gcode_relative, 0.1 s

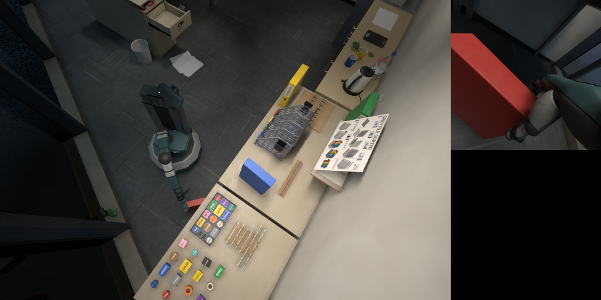R 583 316 278, 0 0 -100, 87 49 -1, 80, tips 15 -1 124, 21 95 126, 5 95 126. Base. Camera 732 667 2286, -36 -5 -93, -22 98 3

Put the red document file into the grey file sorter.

G91 G1 X-3.4 Y2.9 Z1.0 A0.0 B0.0 C0.5 S80.8
